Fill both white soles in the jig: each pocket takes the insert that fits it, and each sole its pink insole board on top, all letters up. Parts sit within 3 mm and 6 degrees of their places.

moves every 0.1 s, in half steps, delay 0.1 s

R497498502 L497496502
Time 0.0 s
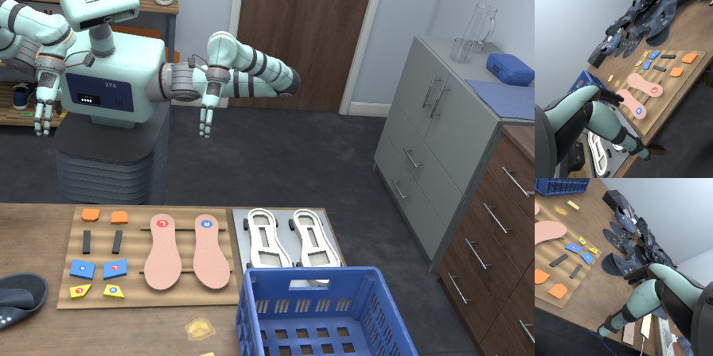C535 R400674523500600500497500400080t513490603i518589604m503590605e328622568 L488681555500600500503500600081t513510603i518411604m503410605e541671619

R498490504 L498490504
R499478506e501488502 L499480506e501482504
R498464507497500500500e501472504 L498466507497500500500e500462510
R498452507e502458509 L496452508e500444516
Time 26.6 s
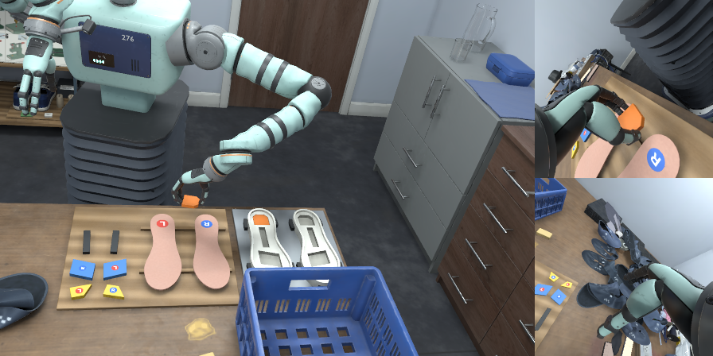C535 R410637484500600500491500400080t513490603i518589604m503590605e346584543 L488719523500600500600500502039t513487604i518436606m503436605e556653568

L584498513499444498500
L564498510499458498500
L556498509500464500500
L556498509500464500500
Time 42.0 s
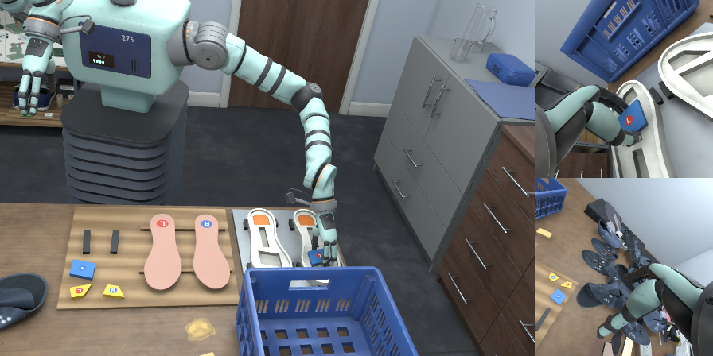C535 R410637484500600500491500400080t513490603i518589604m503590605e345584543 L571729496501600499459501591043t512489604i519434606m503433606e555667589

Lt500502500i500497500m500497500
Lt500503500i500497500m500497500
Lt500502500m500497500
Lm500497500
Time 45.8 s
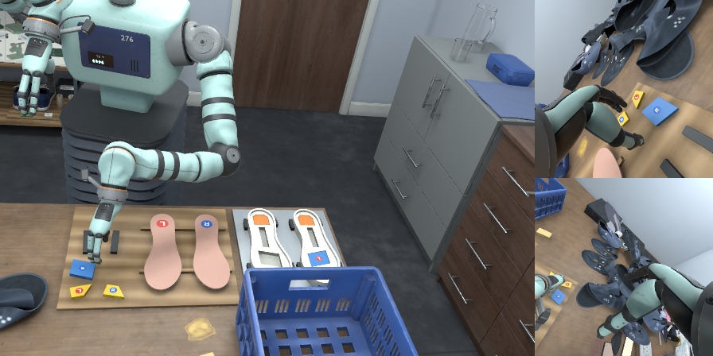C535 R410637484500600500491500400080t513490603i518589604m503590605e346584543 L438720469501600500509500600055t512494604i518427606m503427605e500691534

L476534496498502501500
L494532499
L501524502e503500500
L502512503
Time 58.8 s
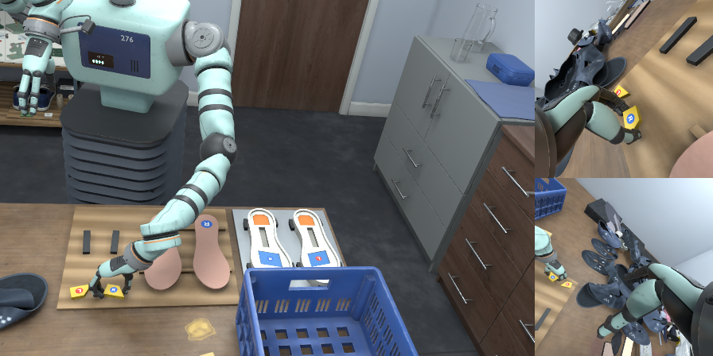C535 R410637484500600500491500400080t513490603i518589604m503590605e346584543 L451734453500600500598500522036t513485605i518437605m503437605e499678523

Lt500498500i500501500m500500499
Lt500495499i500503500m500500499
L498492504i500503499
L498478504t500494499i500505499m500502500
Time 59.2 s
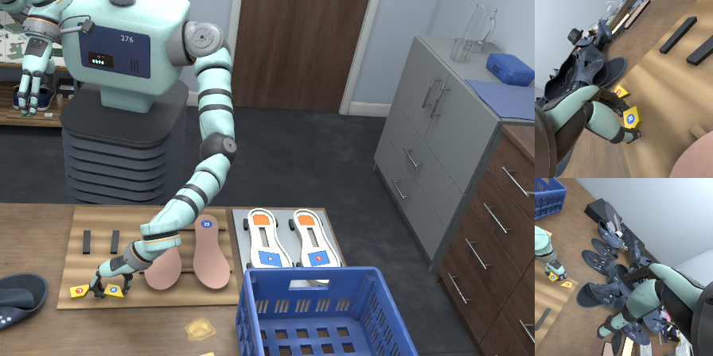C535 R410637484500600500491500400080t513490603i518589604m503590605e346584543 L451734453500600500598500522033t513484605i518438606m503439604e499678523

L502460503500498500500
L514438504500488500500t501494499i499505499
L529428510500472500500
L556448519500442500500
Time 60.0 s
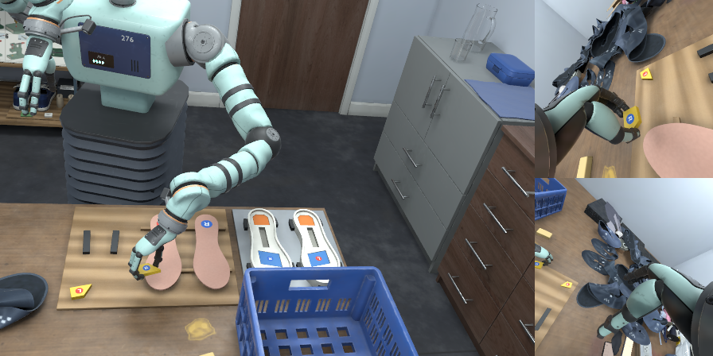C535 R410637484500600500491500400080t513490603i518589604m503590605e346584543 L471719459501600500562500579032t513483604i518438605m503440605e525676535

L595498529502402499500
L595498529500402500500
L596498528500402500500
L598498527500400497500
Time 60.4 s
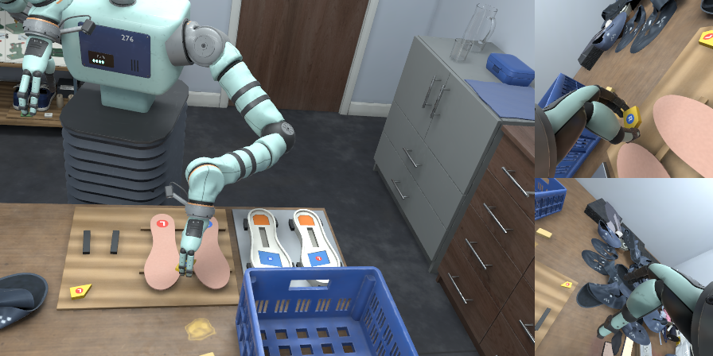C535 R410637484500600500491500400080t513490603i518589604m503590605e346584543 L492719465499600500492500600032t513483604i518438605m503440605e535678547

L596498528500400497500
L596498528502400499500
L596498528503400498500
L596498531503402498500
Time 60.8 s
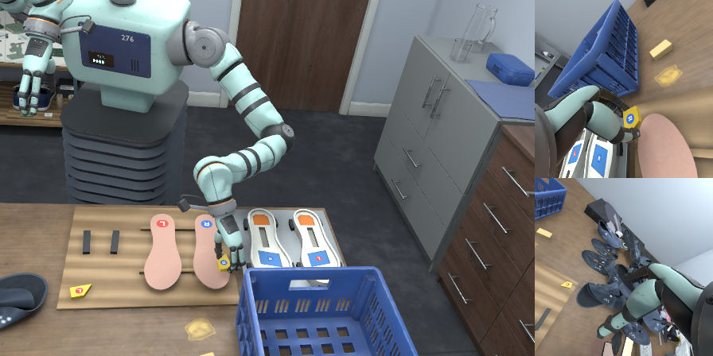C535 R410637484500600500491500400080t513490603i518589604m503590605e346584543 L514719471498600499426500567032t513483604i518438605m503440605e536681551

L595498529503402498500
L595500529503402498500
L588504527503408498500
L564520523503430498500e450526476
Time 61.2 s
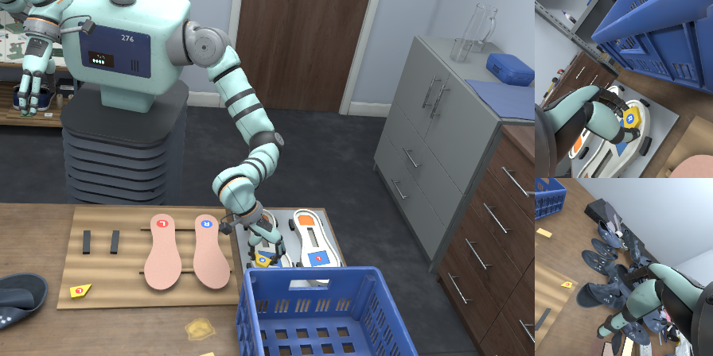C535 R410637484500600500491500400080t513490603i518589604m503590605e346584543 L535719476499600499400499500032t513483604i518438605m503440605e529687550

L539534517503456498500e456522484
L519534511503478498500e474514490
L502526506502492499500e489506496
L497514502e490504497
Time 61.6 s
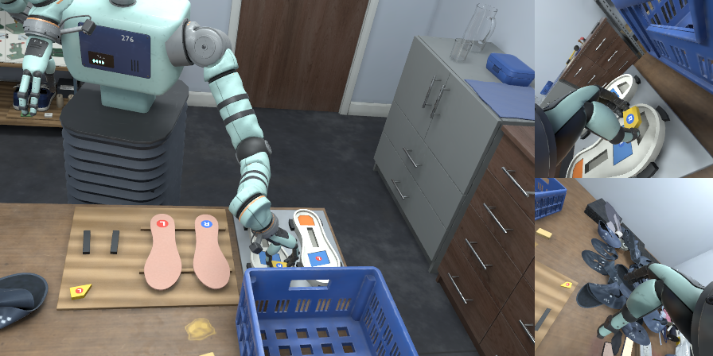C535 R410637484500600500491500400080t513490603i518589604m503590605e346584543 L544725479500600500404500471032t513483604i518438605m503440605e521692547

L497502502e490502497
hold
hold
L497498502
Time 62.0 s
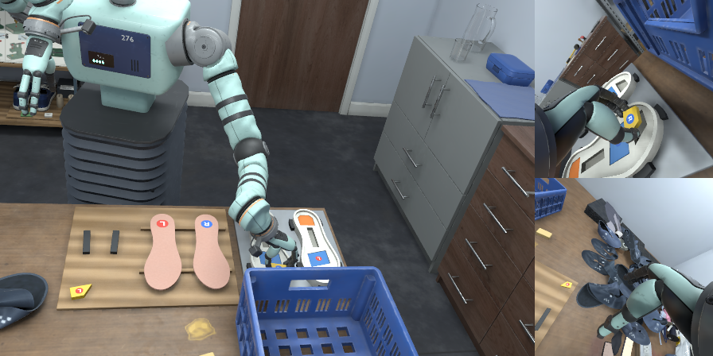C535 R410637484500600500491500400080t513490603i518589604m503590605e346584543 L544727479500600500404500470032t513483604i518438605m503440605e520693547

hold
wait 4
L497494502
hold
hold
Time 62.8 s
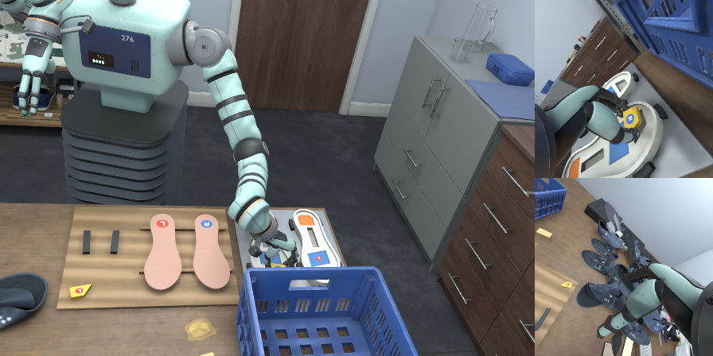C535 R410637484500600500491500400080t513490603i518589604m503590605e346584543 L543727479500600500404500471032t513483604i518438605m503440605e520693547

hold
L496498501499496498500
L496502501499492498500e483504488
L496504501500492500500e480504488
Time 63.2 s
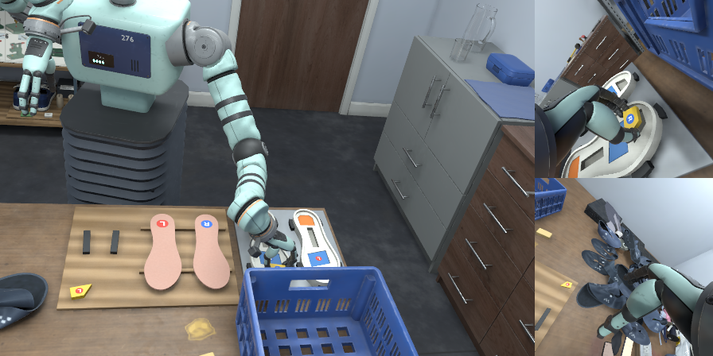C535 R410637484500600500491500400080t513490603i518589604m503590605e346584543 L543727479501600500405500469032t513483604i518438605m503440605e519693547

L496504501500494500500e484502490
L498504501e489502493
L498504504t501496500i500504500
L497502502t500499500i500501500
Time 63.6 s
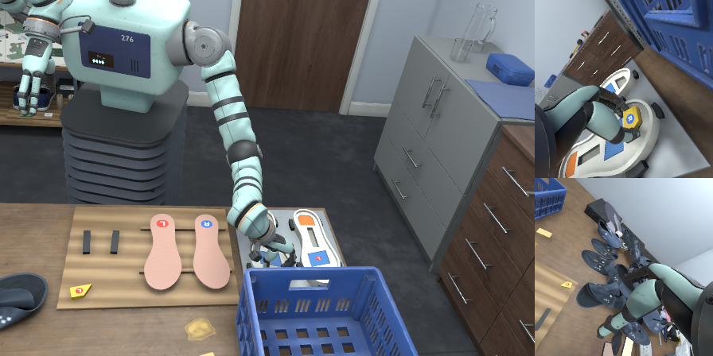C535 R410637484500600500491500400080t513490603i518589604m503590605e346584543 L543729479500600500406500465032t513483604i518438605m503440605e516694545

L498498501t500501500i500499500m500499500
Li500499500m500498500
Lt500502500i500498500m500497500
Lt500503500i500498500m500497500
Lt500504500i500496500m500497500
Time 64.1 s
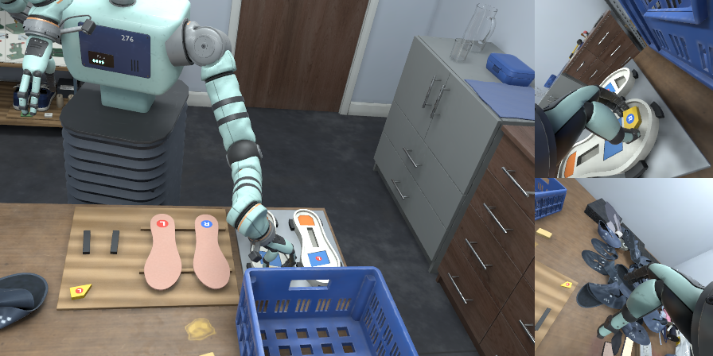C535 R410637484500600500491500400080t513490603i518589604m503590605e346584543 L543729479500600500406500465035t512484604i518436605m503438605e516694545

Lt500504500
Lt500504500i500497500
hold
Lt500503500
hold
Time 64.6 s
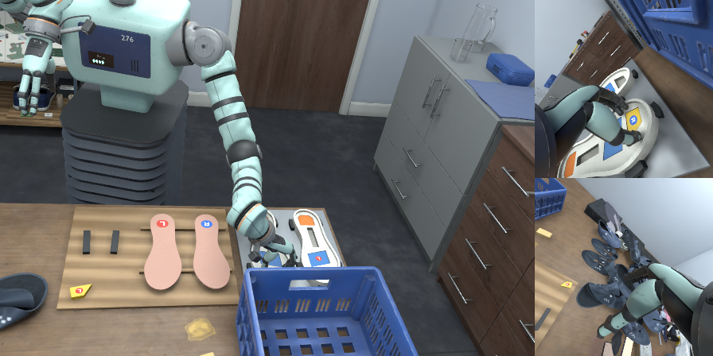C535 R410637484500600500491500400080t513490603i518589604m503590605e346584543 L543729479500600500406500465042t512489604i518433605m503435605e516694545

Li499499500
Lt501501500
Lt501500500
L497494502t501498500i500502500
L497478502t500495500m500501500e484504492
L490460500500504500500t500493500i500504500e470508488
L462450494502514499500e450512486
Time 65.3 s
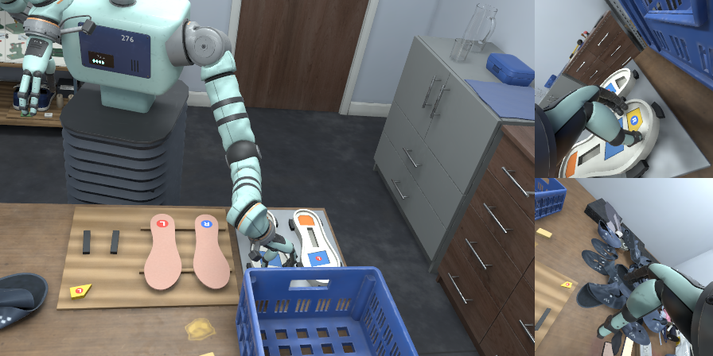C535 R410637484500600500491500400080t513490603i518589604m503590605e346584543 L543728479500600500406500465041t513488604i517434605m503435605e514695545

L435448485500524497500t500501500i501500500m500499501e435516483
L413466480500532500500e433518489
L397488477500540500500m500499500e439516497
L393494475502542499500
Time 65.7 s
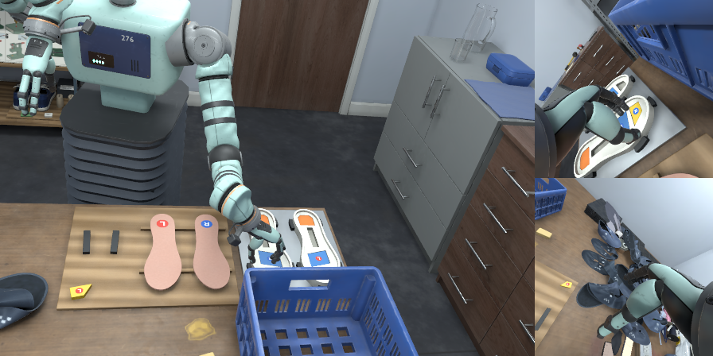C535 R410637484500600500491500400080t513490603i518589604m503590605e346584543 L530719476500600500402500481038t513485604i518435605m503435606e502699543

L395496476500542500500
L396498475500542500500
L396498475500542500500e484498492
L395498476501542502500e487494487
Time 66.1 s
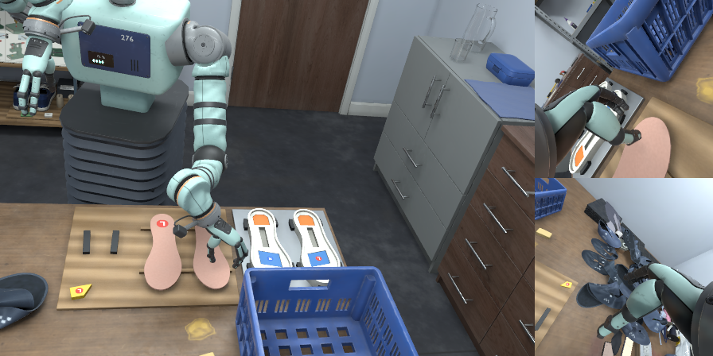C535 R410637484500600500491500400080t513490603i518589604m503590605e346583543 L507719470501600500401501513040t513487604i518435605m503435605e493701543

L395498476500540503500e488490484
L396496475500540503500e487486480
L396496475500542503500e486484476
L396496475500542503500e486480473
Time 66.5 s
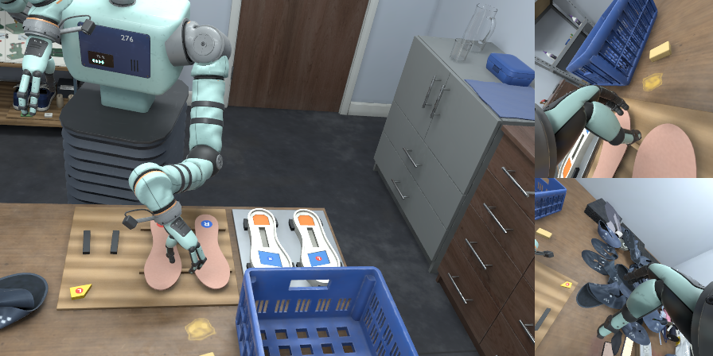C535 R410637484500600500491500400080t513490603i518589604m503590605e346583543 L484719464501600500410501543040t513487604i518435605m503435605e490699540

L396496475500542503500e486476470
L396498475500542503500e484470467
L396498475501542502500e478468466
L397496477498542501500e475464466
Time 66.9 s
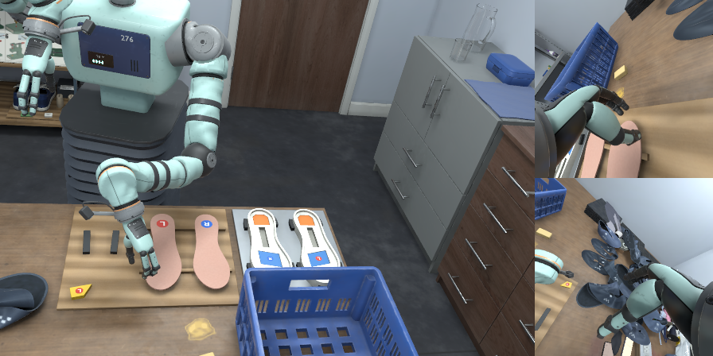C535 R410637484500600500491500400080t513490603i518589604m503590605e346584543 L461719458501600500428500569040t513487604i518435605m503435605e486694534

L399498476500542503500e473464466
L406504478500538503500e475460466
L421514481500532503500e476464473
L453524489500520503500e483478485
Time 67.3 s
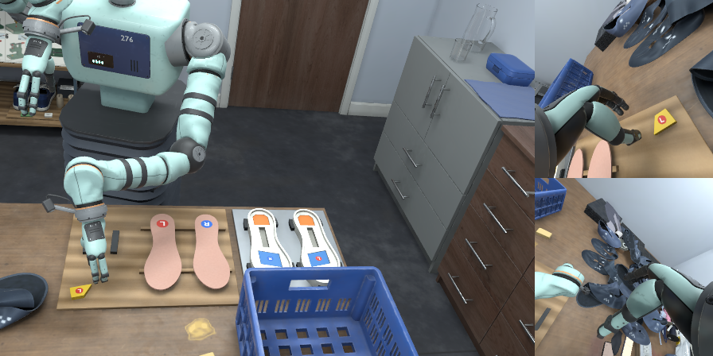C535 R410637484500600500491500400080t513490603i518589604m503590605e346584543 L439720452501600500452500588040t513487604i518435605m503435605e479686527

L480532498500510503500
L496530501
L501522502
L501512502
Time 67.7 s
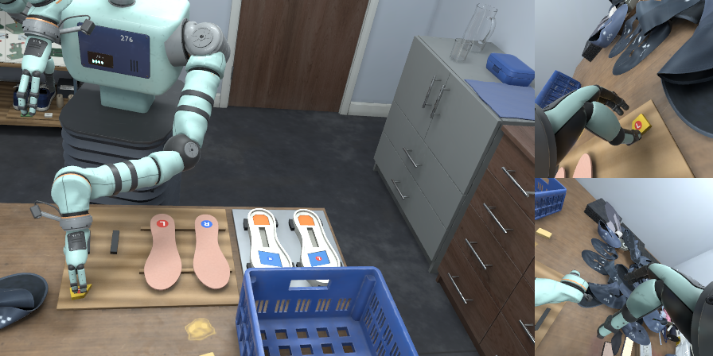C535 R410637484500600500491500400080t513490603i518589604m503590605e346584543 L432727450501600500462500592040t513487604i518435605m503435605e477684525

hold
hold
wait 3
L502498503
L504498502
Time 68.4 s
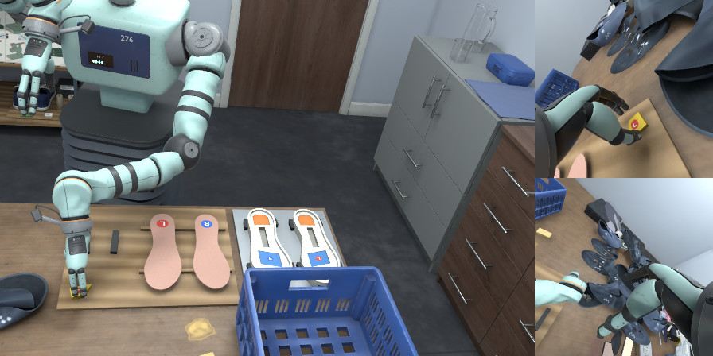C535 R410637484500600500491500400080t513490603i518589604m503590605e346584543 L432728450500600500462500592040t513487604i518435605m503435605e477684525

hold
hold
hold
L500508503
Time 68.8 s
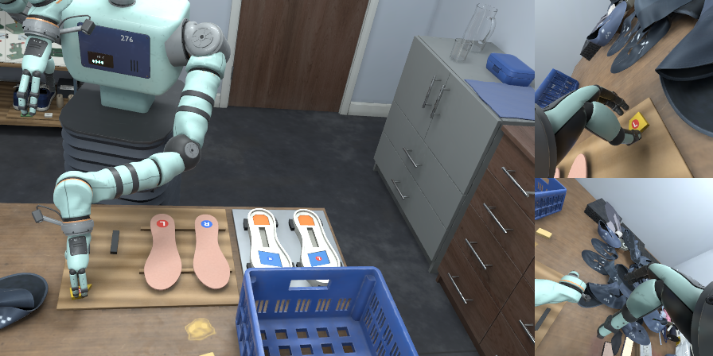C535 R410637484500600500491500400080t513490603i518589604m503590605e346584543 L433729450500600500462500592040t513487604i518435605m503435605e477685525

L501518504
L501520504
L500518503
L500510503
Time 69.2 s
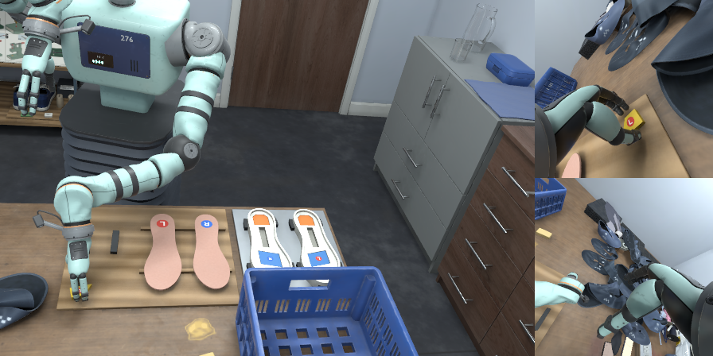C535 R410637484500600500491500400080t513490603i518589604m503590605e346584543 L433733450500600500462500592040t513487604i518435605m503435605e477685526

hold
hold
Lt500497500i500503500m500502500
Lt500495500i500505500m500508500
Lt500495500i500505500m500510500
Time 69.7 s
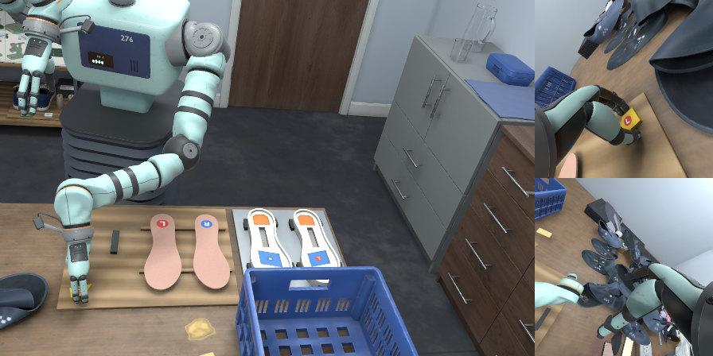C535 R410637484500600500491500400080t513490603i518589604m503590605e346584543 L433734451500600500462500592037t513486604i518436605m503436605e476685526

Lt500495500i500505500m500505500
Lt500496500i500505500m500503500
Lt500499500i500501500m500501500
Lt500496499i499502499m500502499
hold
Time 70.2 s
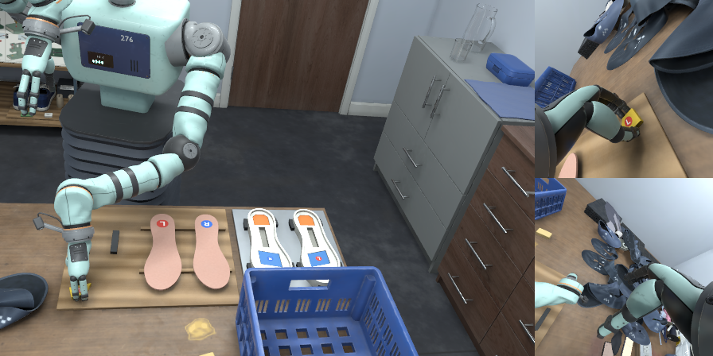C535 R410637484500600500491500400080t513490603i518589604m503590605e346584543 L433734451500600500462500592027t513482605i518442606m503443605e476685526

L500494503t500494499i500504499m500504499
L500476503
L502456503
L517438505
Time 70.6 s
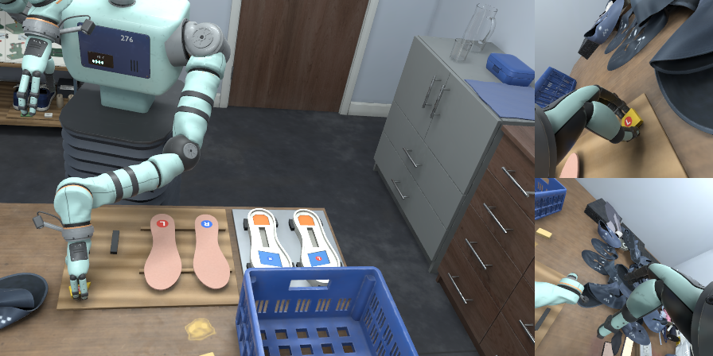C535 R410637484500600500491500400080t513490603i518589604m503590605e346584543 L432732451500600500462500592026t513481604i518443605m503443605e476685526

L536430510e539498497
L568448518500502500500
L593474523
L607490525
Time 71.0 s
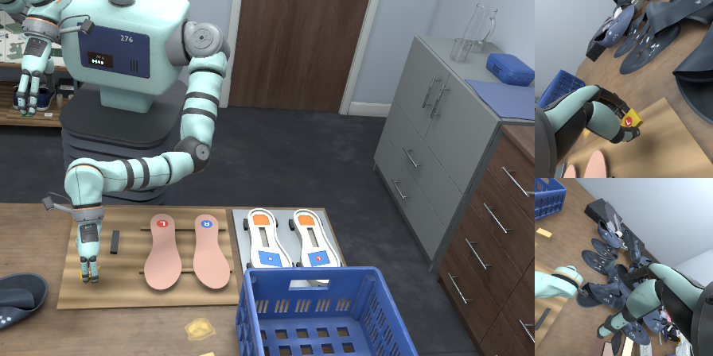C535 R410637484500600500491500400080t513490603i518589604m503590605e346584543 L440720452500600500462500593026t513482604i518443605m503444605e485687527

L610496525e589514532
L608498527502502499500e590506536
L608498527e588500540
L608498527
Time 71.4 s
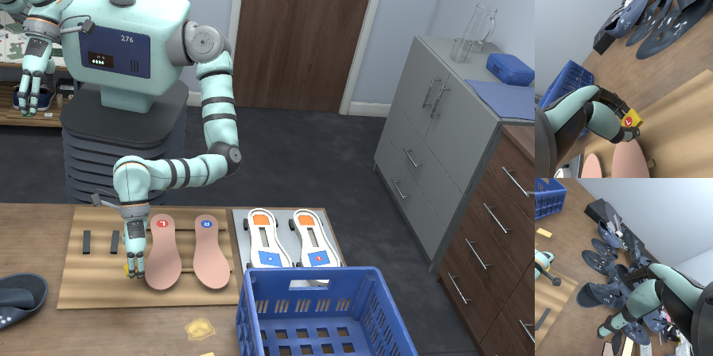C535 R410637484500600500491500400080t513490603i518589604m503590605e346584543 L464719458500600500463500593026t513482604i518443605m503444605e505691534

L608498527
L608498527500502500500
L608498527
L607496525
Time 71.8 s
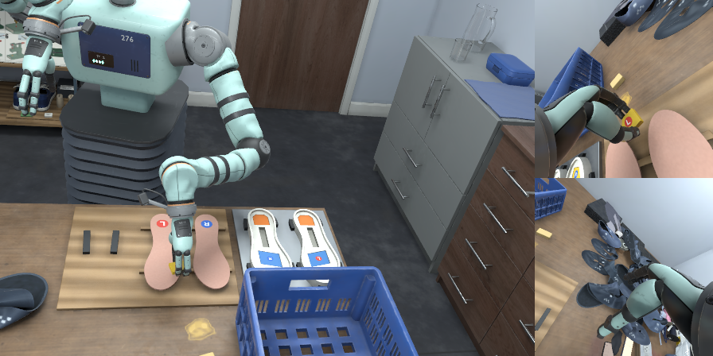C535 R410637484500600500491500400080t513490603i518589604m503590605e346584543 L488719463499600500464500593026t513482604i518443605m503444605e523689545

L605496526
L605496526502502499500e563464550
L605496526e559460548
L605496526
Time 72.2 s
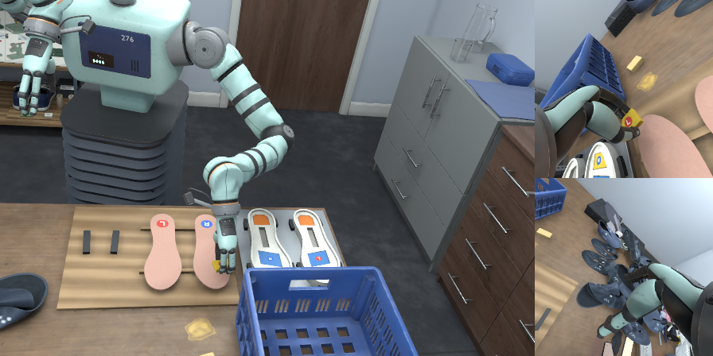C535 R410637484500600500491500400080t513490603i518589604m503590605e346584543 L512719469500600500465500594026t513482604i518443605m503444605e538683557

L605496526499500498500
L605496526499502498500
L605496526
L605496526
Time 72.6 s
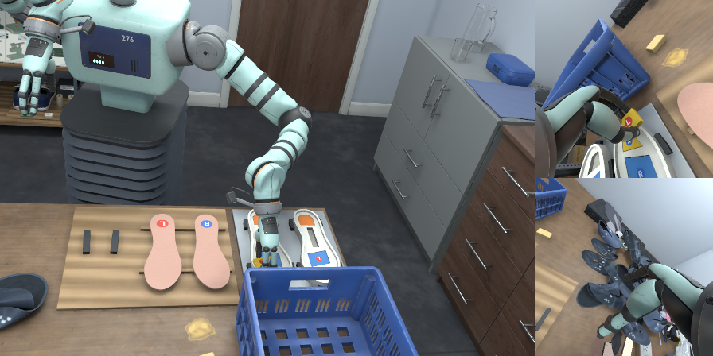C535 R410637484500600500491500400080t513490603i518589604m503590605e346584543 L535719474500600500466500594026t513482604i518443605m503444605e548675568

L605496526
L604496525500502500500
L598500524
L575516520
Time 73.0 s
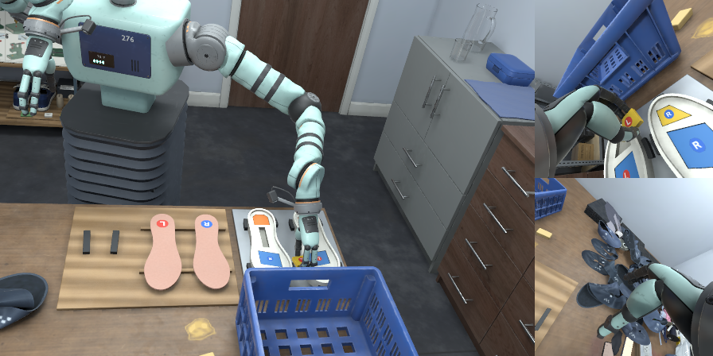C535 R410637484500600500491500400080t513490603i518589604m503590605e345584543 L559719479499600500467500595026t513482604i518443605m503444605e553668576

L548530516500500497500
L522532508
L505524503t499494499i500502500
L498512501
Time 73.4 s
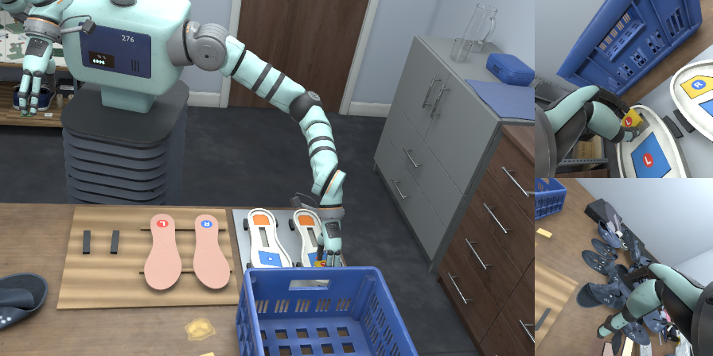C535 R410637484500600500491500400080t513490603i518589604m503590605e345584543 L571725482500600500468500595026t513482604i518443605m503444605e553669577

hold
hold
hold
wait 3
L497496502
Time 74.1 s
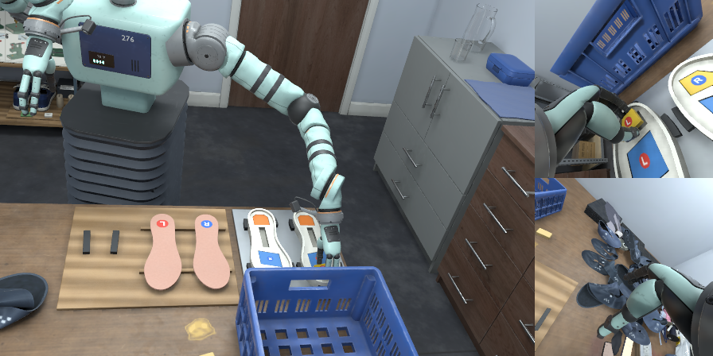C535 R410637484500600500491500400080t513490603i518589604m503590605e345584543 L571727482500600500468500595026t512482604i518443605m503444605e552670576

hold
L497496502
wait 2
L498500501498506501500
L498504501497510500500
L498506501
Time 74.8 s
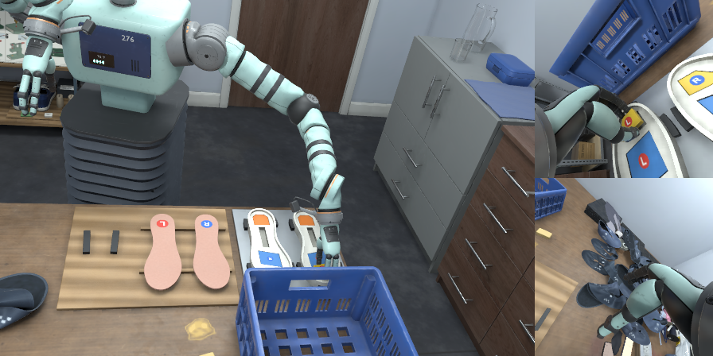C535 R410637484500600500491500400080t513490603i518589604m503590605e345584543 L571727482500600500470500595026t512482604i518443605m503444605e552670576

L498508501500502500500t500495499m501502499
Lt500498500i500501500m500501500
L497498502t500501500i500499500m500499500
Lt500502500i500498500
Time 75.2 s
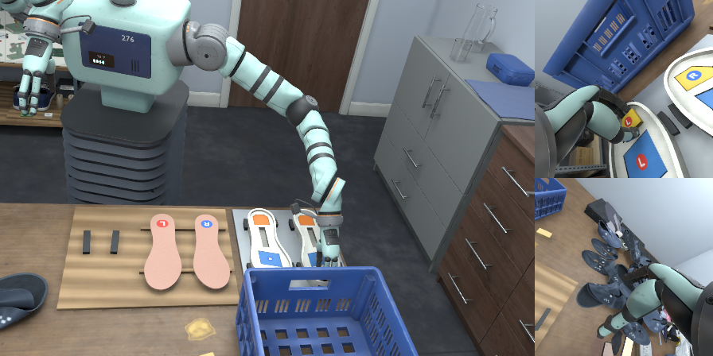C535 R410637484500600500491500400080t513490603i518589604m503590605e345584543 L571729482500600500472500596026t512482604i518443605m503443605e552671576

Lt500502500i500498500m500498500
Lt500503500i500497500m500497500
Lt500503500
Lt500503500m500497500
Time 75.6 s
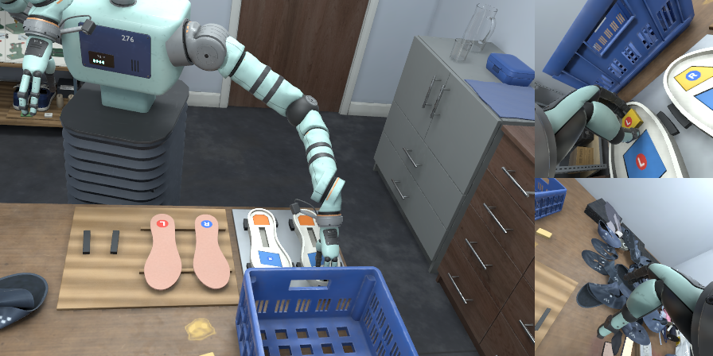C535 R410637484500600500491500400080t513490603i518589604m503590605e346584543 L571729482500600500472500596030t512483604i518440605m503441605e552671576

Lt500503500
Lt501500500
Lt500499500i500499500
Lt500498500
hold
L498494501t500497500i500502500m500501500
L497478502500502500500i499501500
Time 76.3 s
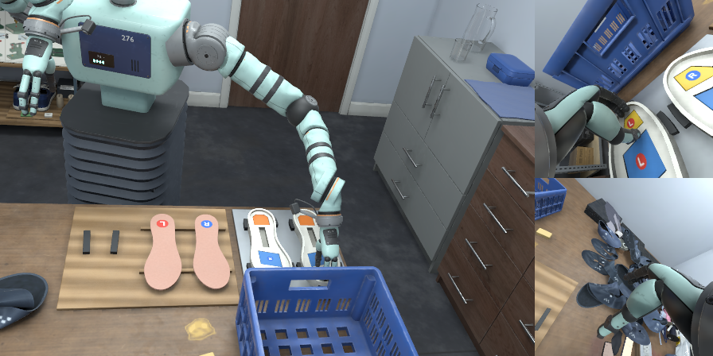C535 R410637484500600500491500400080t513490603i518589604m503590605e346584543 L571729482500600499472501596033t512485604i518439605m503440605e552671576

L490458503500504500500t501494499i499504499m500502499
L461448505500514500500t501494499
L431448509500526500500t500499500i500501500m500501500
L409468511500534500500t500500501
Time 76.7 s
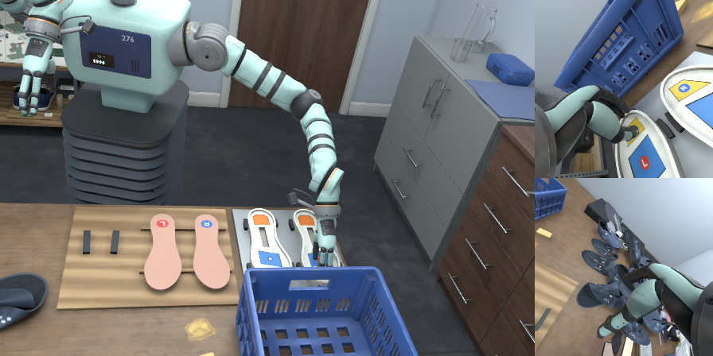C535 R410637484500600500491500400080t513490603i518589604m503590605e345584543 L565721483500600499480501598025t513479604i517442604m503441604e554667578

L396488511500540500500t500497500i500502500m500501500e499504506
L389494511501542502500t500499500i501500500m500500501e496512501
L389496511501542502500t500501500
L389498511501542502500
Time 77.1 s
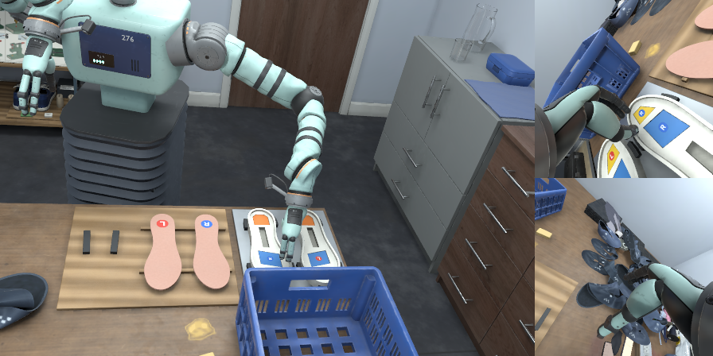C535 R410637484500600500491500400080t513490603i518589604m503590605e346584543 L543719485501600500509500600024t513478604i518442605m503442605e554666580

L386498511501544502500
L386496511501544502500i499500500
L388496513500542503500
L388496513500542503500
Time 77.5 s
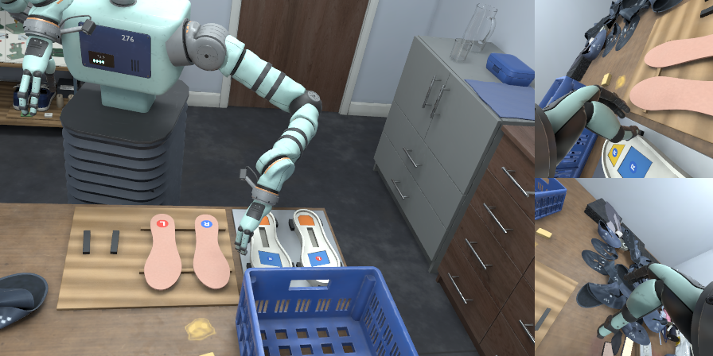C535 R410637484500600500491500400080t513490603i518589604m503590605e346584543 L519719487501600500540500592026t513480604i518442605m503441606e553668577

L386496511501542502500e479528461
L388496510500542500500e474532454
L389496511498544501500e471530454
L388496513501544502500e466528448
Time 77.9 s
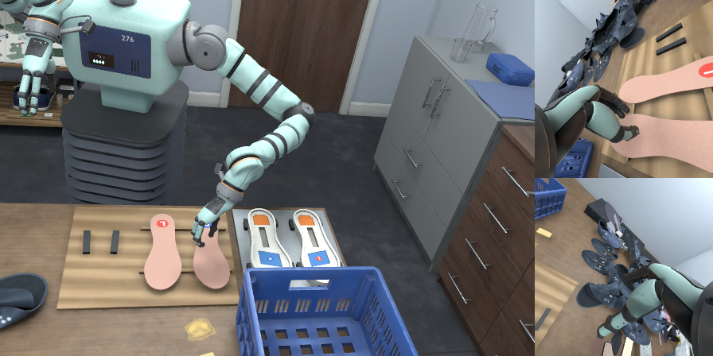C535 R410637484500600500491500400080t513490603i518589604m503590605e346584543 L495719489501600500566500575026t513480604i517442605m503441606e549673569

L388496513501542502500
L389496511501542502500
L391496510500542500500
L389496511500542500500
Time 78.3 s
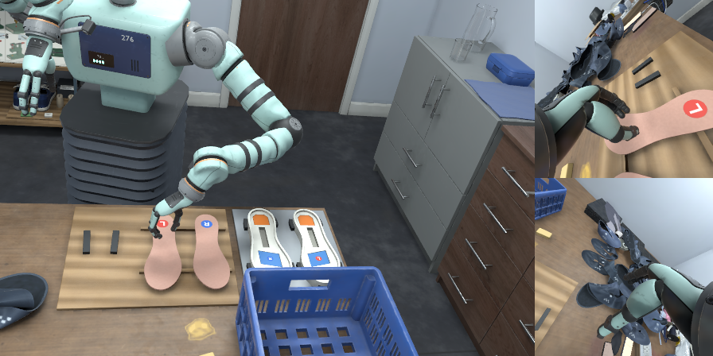C535 R410637484500600500491500400080t513490603i518589604m503590605e346584543 L471719491501600500587499550026t513480604i517442605m503441606e541679557

L390498513500542503500
L399504511500538503500e431526448
L413512510500532500500e434526458
L442522508500520500500
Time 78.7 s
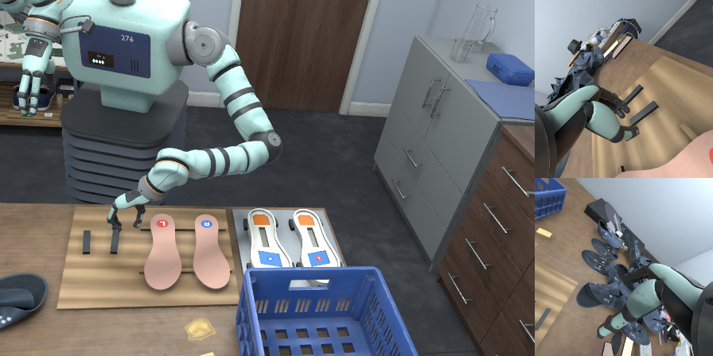C535 R410637484500600500491500400080t513490603i518589604m503590605e346584543 L448720493500600500598500522026t513480604i517442605m503441606e528683544

L472532504498510501500
L492532503
L500524503
L500510503
